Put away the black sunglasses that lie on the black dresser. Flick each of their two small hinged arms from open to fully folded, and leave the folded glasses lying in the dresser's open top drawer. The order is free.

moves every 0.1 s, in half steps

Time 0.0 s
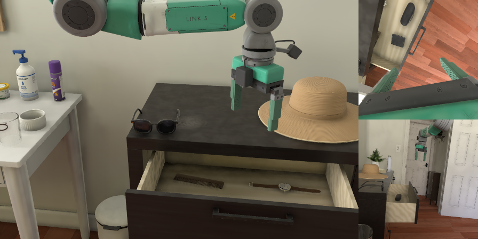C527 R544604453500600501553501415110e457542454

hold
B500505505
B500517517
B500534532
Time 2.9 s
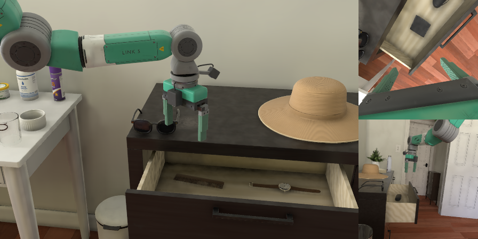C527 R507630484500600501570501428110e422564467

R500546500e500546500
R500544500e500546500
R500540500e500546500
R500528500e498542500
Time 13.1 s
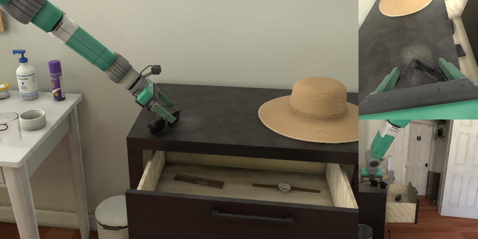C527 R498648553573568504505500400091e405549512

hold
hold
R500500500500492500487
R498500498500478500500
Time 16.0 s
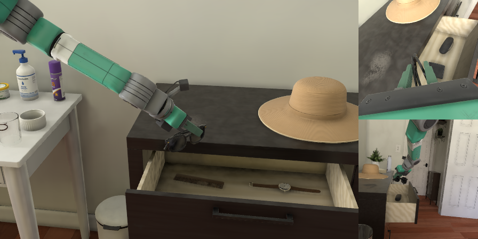C527 R516642508564567536549500413029e404560503

R505512489
hold
hold
hold
R500504500
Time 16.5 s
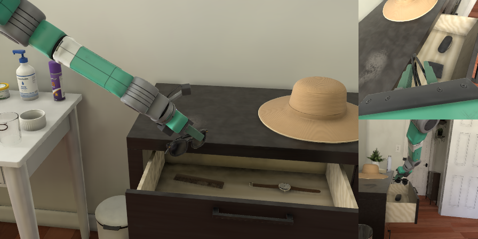C527 R516644507564568535548500412029e405561502

R500514500e499516496
R500528500e498530498
R500542500e500544498
R500552500e501548496
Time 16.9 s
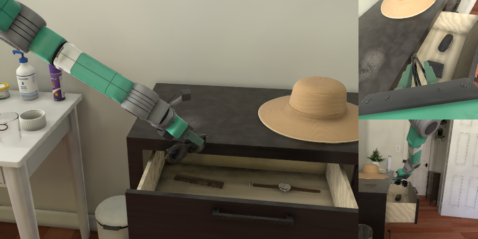C527 R516649507564568535548500412029e405566502

R500554500e503548495
R500548500e502546498
R500544500e500544500
R500542500e500544500
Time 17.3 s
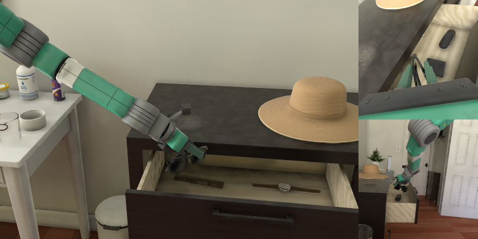C527 R516659507564568535548500412029e405575501

R500542500e500544500
R500542500e500544500
R500542500e500542502
R500542500e500544500
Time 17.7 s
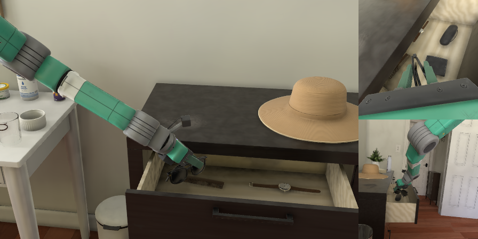C527 R516668507564568535548500412029e405584501

R500540500e500542500
R500540500e500542500
R500534500e499538506
R500520500e497528508
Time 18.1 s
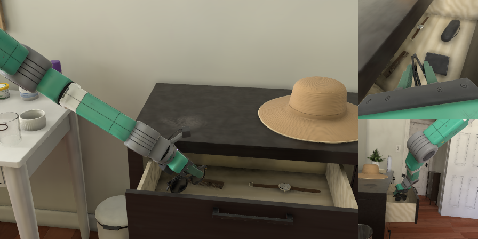C527 R516676507564568535548500412029e405592501

hold
hold
hold
hold
